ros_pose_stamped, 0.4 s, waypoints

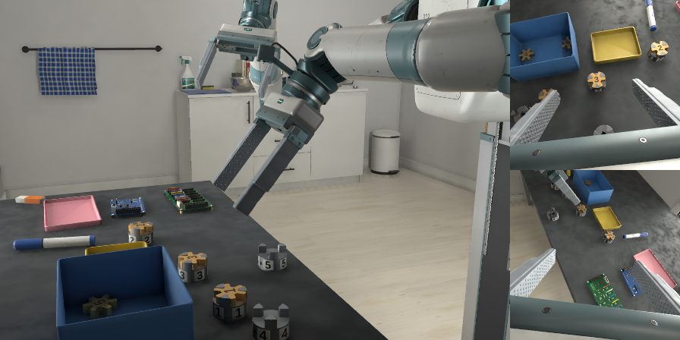R 560 -72 262, 37 66 -66, 92 -37 13, 128. L 600 289 130, 62 9 -78, 14 -99 0, 121. Camera 685 1033 345, -15 -96 -23, -99 16 0
right_pose: {position: {x: 0.5602, y: -0.0723, z: 0.2621}, orientation: {x: -0.740, y: -0.530, z: -0.374, w: 0.177}}
right_gripper: {position: 0.1280}
left_pose: {position: {x: 0.5999, y: 0.2886, z: 0.1302}, orientation: {x: -0.942, y: -0.067, z: -0.329, w: 0.022}}
left_gripper: {position: 0.1210}

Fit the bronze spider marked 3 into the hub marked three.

right_pose: {position: {x: 0.5610, y: -0.0731, z: 0.2616}, orientation: {x: -0.740, y: -0.530, z: -0.374, w: 0.177}}
left_pose: {position: {x: 0.5692, y: 0.2853, z: 0.1562}, orientation: {x: -0.942, y: -0.068, z: -0.327, w: 0.024}}
left_gripper: {position: 0.1280}
